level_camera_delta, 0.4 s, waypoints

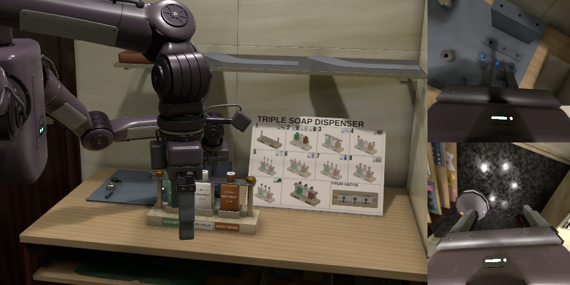R -46 353 838, 0 100 0, 16 0 -99, 110. L -15 639 1872, -8 87 48, 99 0 17, 24. Base. Camera 721, 0 28 96, 100 -1 0

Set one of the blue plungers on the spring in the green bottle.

R500500500 L494512524501495500500 B500500500
